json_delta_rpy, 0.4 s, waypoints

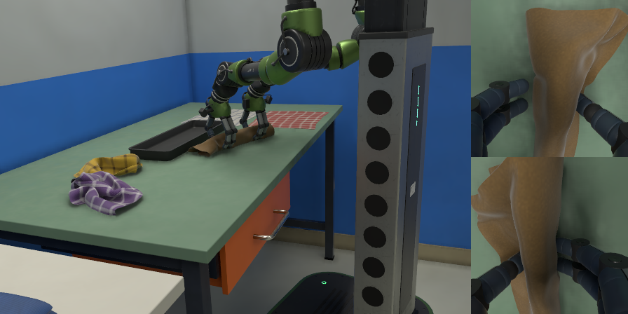R 378 -51 821, 0 0 -100, -99 14 0, 22, tips 0 -27 144, 12 12 146, -12 12 146. L 406 108 828, 0 0 -100, 99 -14 0, 44, tips 0 31 145, 12 -29 146, -12 -30 147. Base. Camera -498 1246 1204, 57 -77 -28, -81 -58 -5

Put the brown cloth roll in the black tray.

{"right": {"position": {"x": -0.9, "y": -0.1, "z": -1.5}, "rotation": {"roll": 0.0, "pitch": 0.3, "yaw": 0.0}, "grip": 0.06, "thumb": {"thumb_x": 0.0, "thumb_y": 7.0, "thumb_z": -1.4}, "index": {"index_x": 0.0, "index_y": -5.4, "index_z": -1.5}, "middle": {"middle_x": 0.0, "middle_y": -4.1, "middle_z": -1.2}}, "left": {"position": {"x": 0.0, "y": 0.0, "z": -7.8}, "rotation": {"roll": 0.0, "pitch": -0.4, "yaw": 0.0}, "thumb": {"thumb_x": 0.0, "thumb_y": 0.3, "thumb_z": 0.0}, "index": {"index_x": 0.0, "index_y": -0.4, "index_z": 0.1}, "middle": {"middle_x": 0.0, "middle_y": 0.1, "middle_z": -0.4}}, "base": {"forward": 0.3, "left": 0.0, "turn_left": 0.0}}
